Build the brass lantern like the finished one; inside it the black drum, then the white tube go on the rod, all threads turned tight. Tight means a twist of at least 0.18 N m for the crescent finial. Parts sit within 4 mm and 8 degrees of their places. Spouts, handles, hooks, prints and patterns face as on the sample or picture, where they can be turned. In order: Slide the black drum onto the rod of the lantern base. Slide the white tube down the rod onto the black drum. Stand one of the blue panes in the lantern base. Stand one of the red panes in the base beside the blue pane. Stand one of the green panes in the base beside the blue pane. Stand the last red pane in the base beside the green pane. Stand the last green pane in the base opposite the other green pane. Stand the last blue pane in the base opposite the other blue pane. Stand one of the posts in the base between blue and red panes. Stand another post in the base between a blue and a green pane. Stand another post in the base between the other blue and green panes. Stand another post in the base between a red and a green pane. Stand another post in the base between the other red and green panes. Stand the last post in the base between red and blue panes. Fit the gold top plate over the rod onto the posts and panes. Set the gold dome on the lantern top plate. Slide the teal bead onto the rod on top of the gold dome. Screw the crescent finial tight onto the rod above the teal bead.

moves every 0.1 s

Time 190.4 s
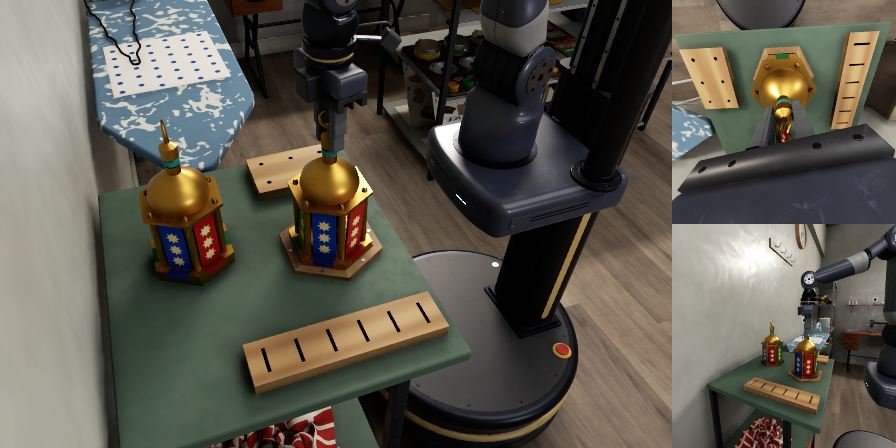C543 R500619419500600500548500413025e564529465

R499500501500554499500
R499500501500555499500
R499500501500554499500
R499500501501554499500
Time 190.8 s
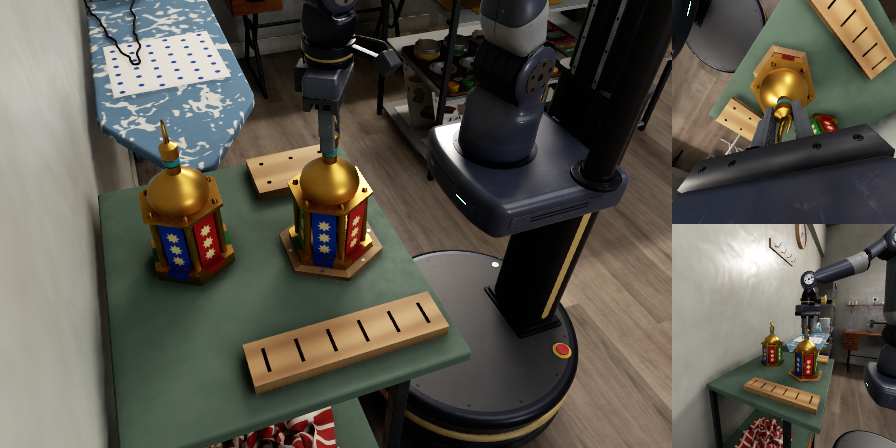C543 R500619419501600499470500405025e563529465

R499500501501554499500
R499500501501554500500
R499500502501554500500
R500500502501555500500
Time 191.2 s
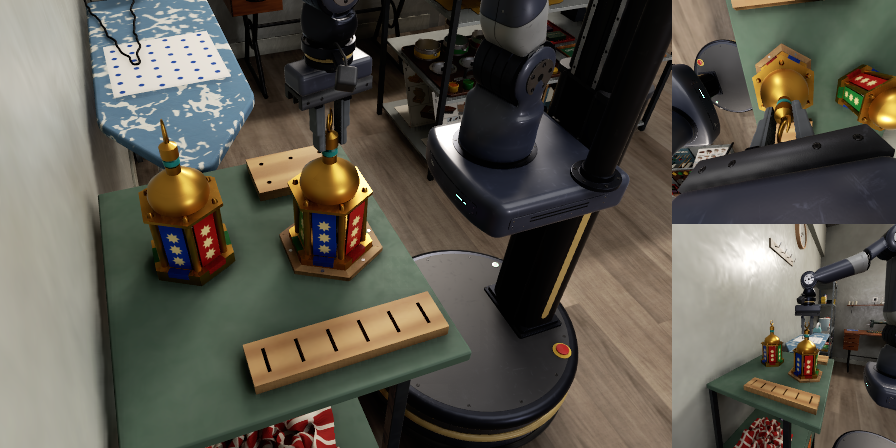C543 R500619419501600499410500456025e563529465

R500500502501554499500
R500500502501554499500
R500500502501555499500
R500500502501555499500
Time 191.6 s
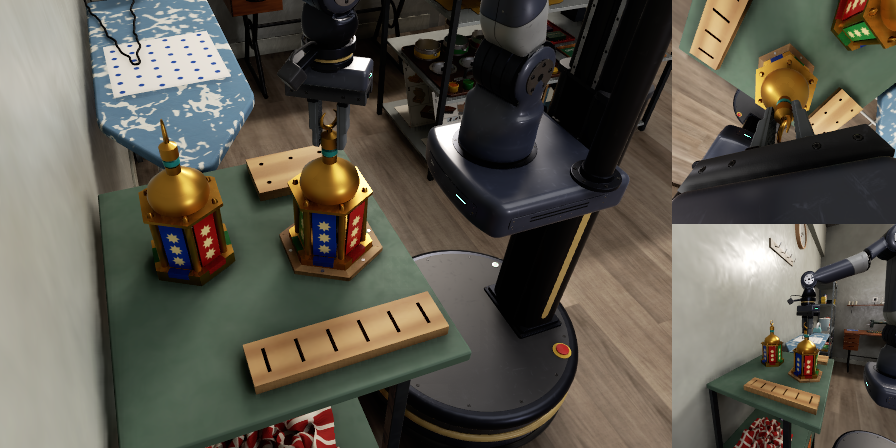C543 R500619419500600499406500534025e564529465

R500500502501550499500
R500500502501532499500
R500500502500512499500
hold
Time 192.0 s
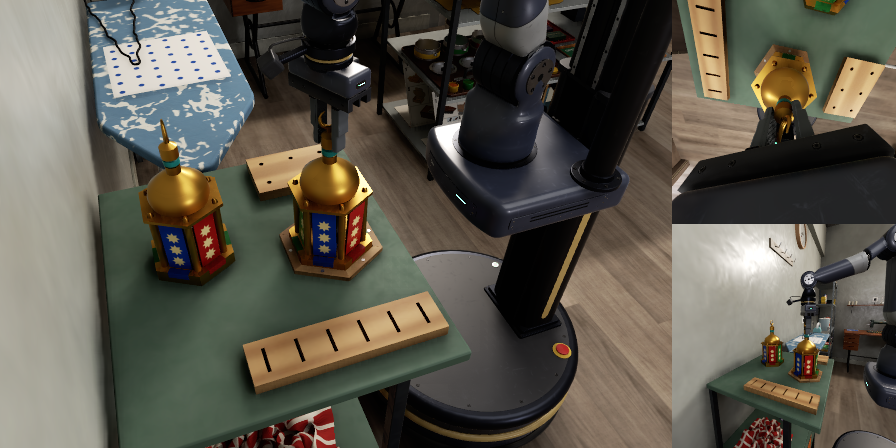C543 R500619419500600500426500567025e563529465

hold
R501500502500500499517
hold
hold
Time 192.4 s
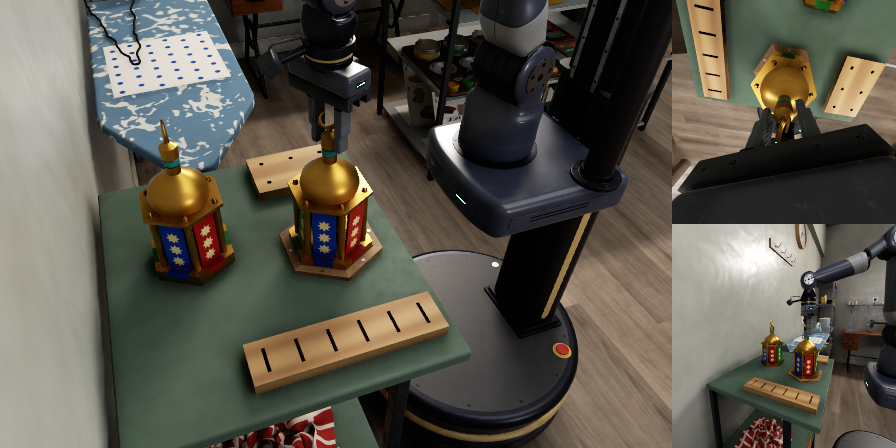C543 R500619419501600500426501568039e563529465

R500499501
hold
hold
R500500500500487500500
